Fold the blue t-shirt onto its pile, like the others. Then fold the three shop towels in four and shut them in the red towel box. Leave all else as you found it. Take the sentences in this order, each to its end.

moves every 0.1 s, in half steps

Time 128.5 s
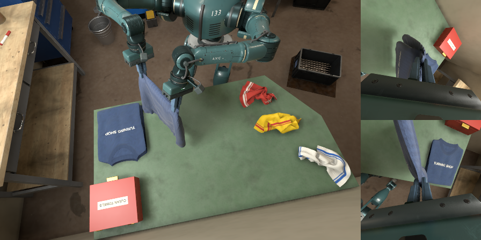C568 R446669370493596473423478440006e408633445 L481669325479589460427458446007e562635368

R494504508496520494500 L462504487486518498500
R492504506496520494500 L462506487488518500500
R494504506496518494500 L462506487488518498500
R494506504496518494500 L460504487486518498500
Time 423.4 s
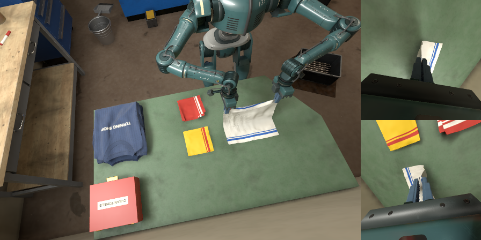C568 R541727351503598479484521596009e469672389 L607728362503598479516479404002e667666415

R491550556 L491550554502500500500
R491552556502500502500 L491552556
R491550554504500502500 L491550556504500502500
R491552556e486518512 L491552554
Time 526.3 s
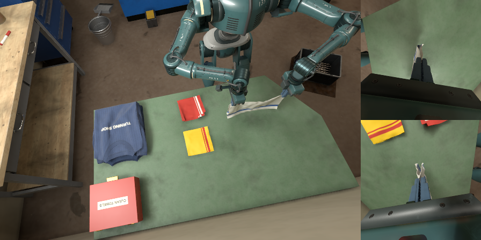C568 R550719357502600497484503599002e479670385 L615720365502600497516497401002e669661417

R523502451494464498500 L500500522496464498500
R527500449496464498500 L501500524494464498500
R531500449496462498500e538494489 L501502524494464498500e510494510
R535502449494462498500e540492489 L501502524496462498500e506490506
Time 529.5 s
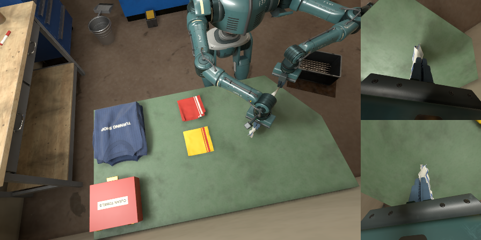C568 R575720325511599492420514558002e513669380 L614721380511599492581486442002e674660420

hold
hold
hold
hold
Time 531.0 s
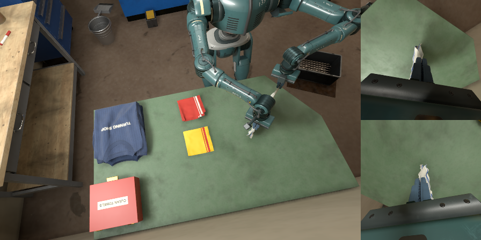C568 R575724325512599492419514558002e513671380 L614725380511599492581486443002e673662420

R488546504 L492546506498500496500
R480544510498500498500 L484544512
R472536517498500498500e450514503 L476538519498500498500e484512484
R463530523498502498500 L467532527498500496500
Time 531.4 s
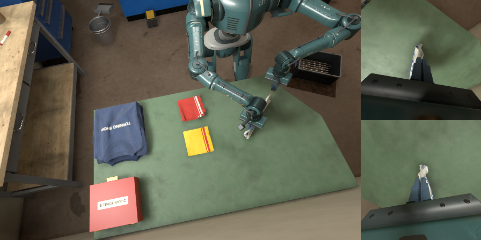C568 R572732328513599491419516557002e506675380 L611733382513599490580483443002e671665418

R455528529496502496500 L459528531
R455528529 L459528533500502496500
R457530529498500498500 L461530531498502496500
R459530527498500498500 L463532529
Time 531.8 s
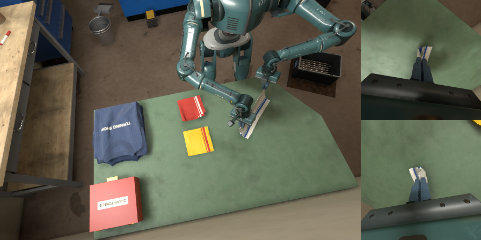C568 R563738334516598488420520557002e492679382 L602739389516598488580480443002e664669413

R459532527 L465532527500500498500
R459532525498502498500 L465532527500500498500
R459534525498502498500 L465534527498500496500
R461534525498500498500 L465536529
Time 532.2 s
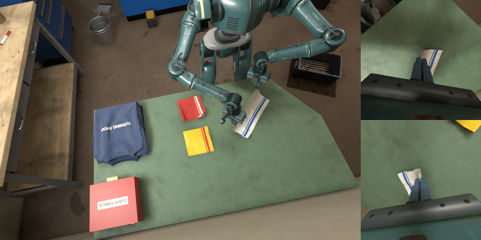C568 R554746340518598487420522557002e482682386 L593747395518597487579478443002e657674408

R461534525498500498500 L467536527500500498500
R463534525498502498500 L467536527500500498500
R463536525498502498500 L467536527498500496500
R461536525498500498500 L467536527
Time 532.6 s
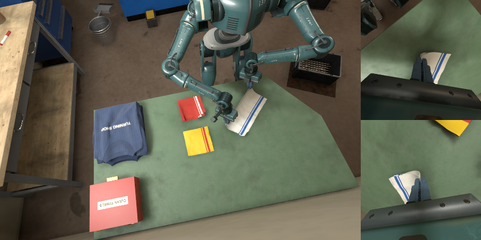C568 R547754346520597486421524556002e473685390 L585754400520597485579476444002e648680406

R461534525498500498500 L467536527500500498500e454522489
R461534525 L465534527500500498500e454524491
R461532525 L465530529
R468524521e472500519 L472524523
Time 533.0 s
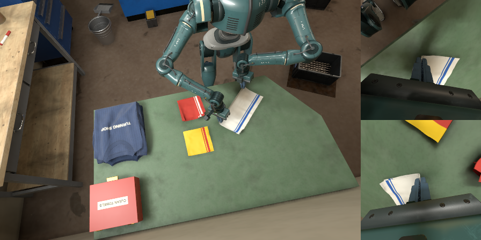C568 R540760351520597485421525556002e466688395 L578761405521597485579475444002e639686404

R476514515e478494512 L480516516
R486508508 L490510510
R494502502
hold
hold
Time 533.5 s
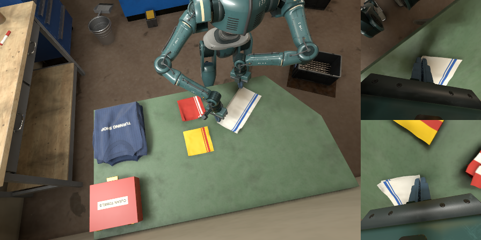C568 R537762352520597485421525556002e463687397 L576763407520597485579475444002e636688404

R496500500500500500510 L502500504500502500510
R496500500500500500512 L500502504502502500512
R496500504502502502500 L498500502
R494500506502502502511 L494500502502500502510
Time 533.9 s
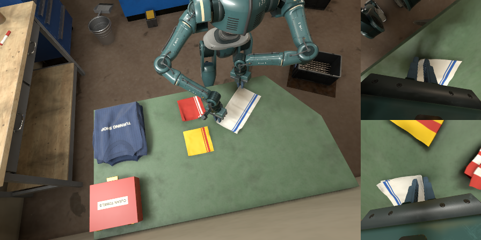C568 R536762352520597486421524557014e463687397 L576763408520597485579475443014e636688404

R494498508502500502500 L492500504502500504500
R492498508502500504511 L492500506502500504511
R490498508502500504500 L490498508502500502500
R486494508504500504505 L488494508504500504506
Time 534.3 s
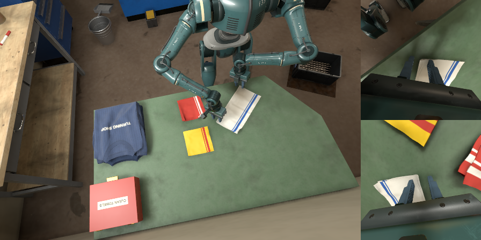C568 R534762354517598487421522557034e462687397 L574763409518598487579478443034e635689404

R480476510508500510500 L480476512508500510500
R478456514510502516500 L478456516510502516500
R484452518510510512500 L486452510510510516500
R490458520510520508500 L496458498508520512500
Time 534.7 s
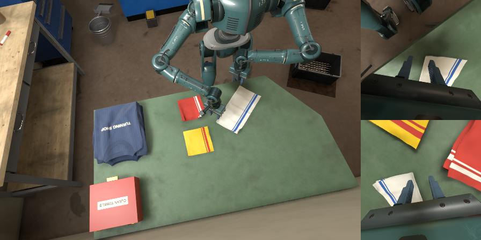C568 R531755357510599493420512559039e461683397 L570756412509599493580488441039e639687404

R496464522510528504500 L510466482504528508500
R503470524508534500503 L521472466502534506503
R507476526506536498500 L531476453502536506500
R509478526506536498500 L537476443502538506500e550462513
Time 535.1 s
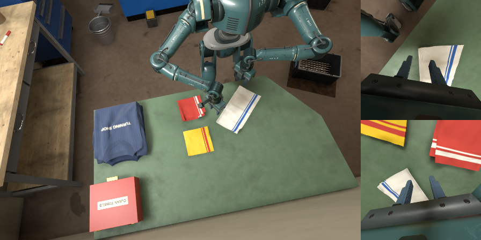C568 R530747363507600497438506578042e460681397 L574748405501600495562495422042e647681405

R509480526506536498500 L541480437502538504500e548466515
R511482526506536498500 L541482433502536504500e544474517
R513486526506536500500 L537486433502536506500e534480515
R515488526506536500500 L533488435500538506500
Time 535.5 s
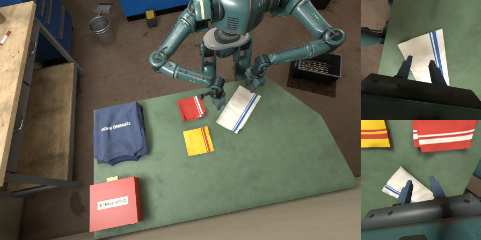C568 R532744368507600499459504591042e460680397 L582744392496600496542498409042e657674409

R516492522506536498500 L525492443500538506500
R516496520506538496500e502498498 L517496452502538506500
R518500518504538496500 L509498458502538504500
R520500518500536496500 L505500462500538504500
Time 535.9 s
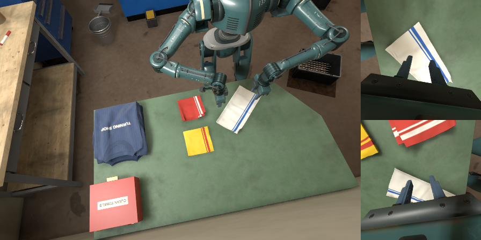C568 R536742372509600501486500599042e460680397 L587743380491600499514501401042e659673410

R524500517500536494500 L501500464500538504500
R528500513500536494500 L497500466500536506500
R530502513500536494500 L493502468500536506500
R532502515498538494503 L491504470502538504500
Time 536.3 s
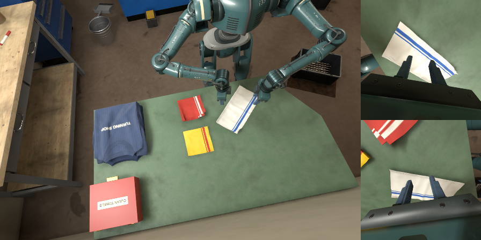C568 R542742376513599497517500598042e462683396 L587743371487599503482501402042e656674408

R536504515498538494500 L489504470502538504500
R538506513500536496500 L485504472500536506500
R540506513500536496500 L481506474500536506500
R540506511500536494500 L479508474500536504500e464504485
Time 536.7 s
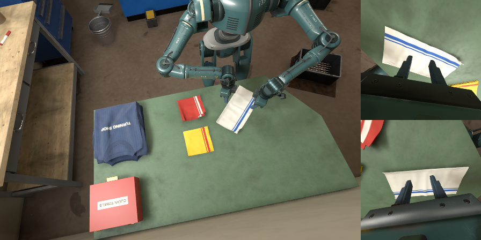C568 R550743379514599492544501590045e468686393 L584744365485598508456501410042e650677406

R532508509500528494500 L482508482500530504500e472500489
R522506506500520496500 L488504488500520502500
L494502494
L498500498500502500500
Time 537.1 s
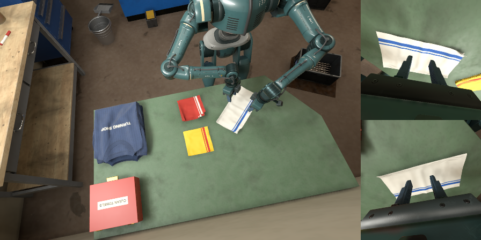C568 R556744381516598490558499581045e472689392 L581745362485598511442500419042e645677404

R500500500500500500500
hold
R500502500 L500502500
R502512500 L498512500
R502524500 L496524500
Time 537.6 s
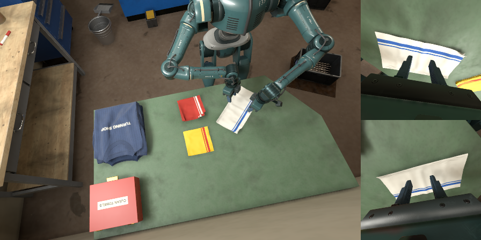C568 R556746381516598490558499581045e472690392 L580747362485598511442500419042e645677404

R502536498e508506500 L494536498
R504544496e508512502 L492544496
R504542496 L494544498
R502536498 L498538500
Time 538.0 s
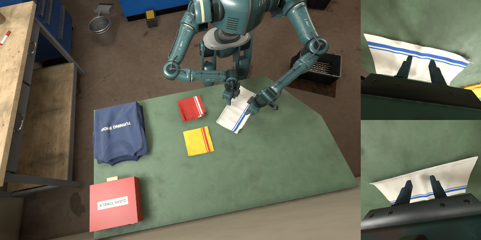C568 R557755380516598490558499581045e473693393 L579756362485598512442501419042e642682404

R500530500 L498530500
R500528502 L498526500
R500524502 L500524500
R500520500 L500524498
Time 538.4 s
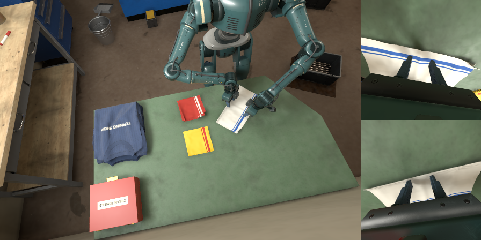C568 R557760380516598490558499581045e474696394 L579762362485598512442501419042e640686404

R500516500 L500518498
R500514500500500502497 L500514500
R500508500 L500510500
R498506500
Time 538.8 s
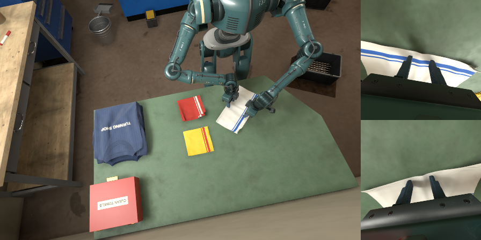C568 R557763380516598489558500582042e475697394 L579764362485598511442500419042e639687404

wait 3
R498506500500500500503
hold
hold
R498506500500502500497
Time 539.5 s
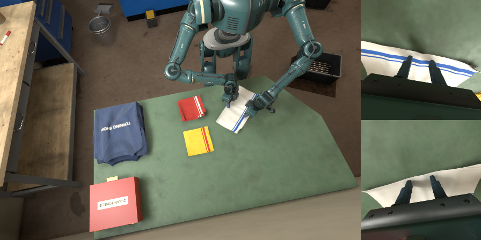C568 R557763380516598489558500582044e474697394 L579764362485598511442500419042e639687404

hold
hold
hold
R498506500500500502495 L500506502500500500494
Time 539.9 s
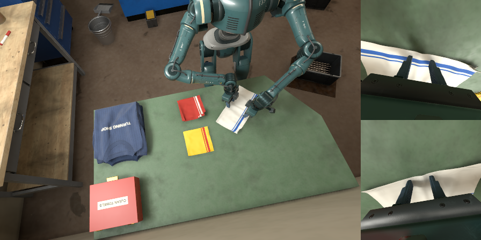C568 R557763380516598489558500581038e474697394 L579764362485598511442500419042e639687404

hold
hold
hold
R498506498500500500493 L500506500502500500494
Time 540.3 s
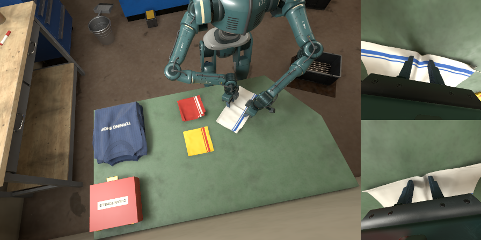C568 R557763380516598489558500581032e474697394 L579764362485598511442500419032e640687405

hold
hold
hold
R498506500500500500494 L502506502500500500494
hold
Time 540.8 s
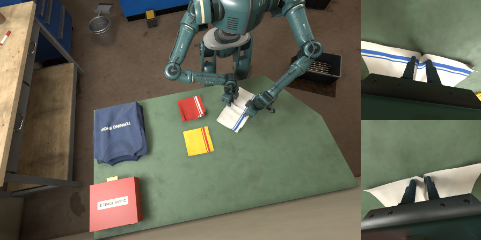C568 R557763380516598489558500581026e474697394 L579764362484598511442500419026e639687405

hold
hold
R498506500502500502493 L502506500502500500493
hold
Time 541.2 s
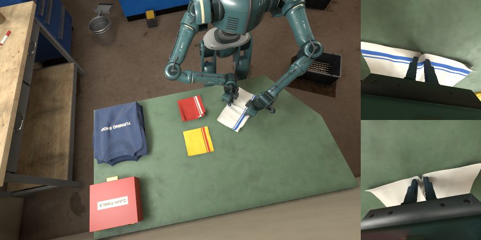C568 R557763380516598489558500581017e474697394 L579764362484598511442500419018e640687405

hold
hold
R498506498500500500494 L500506502500500500494
hold
hold
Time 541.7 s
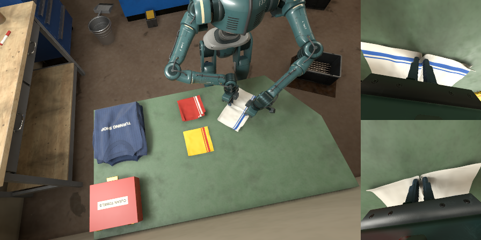C568 R557763380516598489558499581012e474697394 L579764362484598511442499419012e640687405

hold
R498506500500500500494 L502506502502500500494
R498506500500500500494 L502506502502500500494
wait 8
R498500500 L502500502
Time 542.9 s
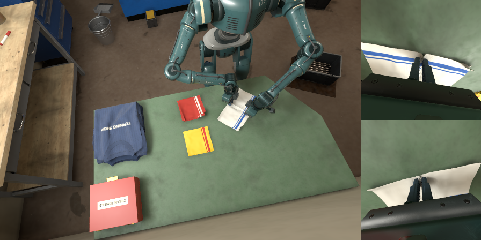C568 R557763380516598489558499581008e474697394 L579764362484598511442500419008e640687405

R498492500 L502492502
R498480498500502500500 L502480500
R498470498 L500468500500502500500
R500468498500502500500 L500466502
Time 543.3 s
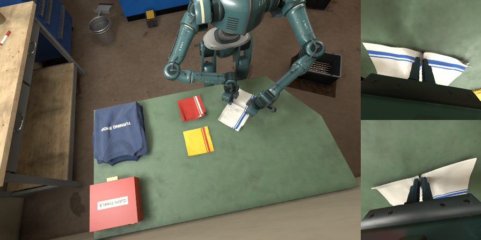C568 R556759380516598489559500581008e474695394 L579760362484598512441500419008e641686404

R500470500 L502468502e508476496
R500476500 L502474500
R500484498 L500482500500502500500
R500492500
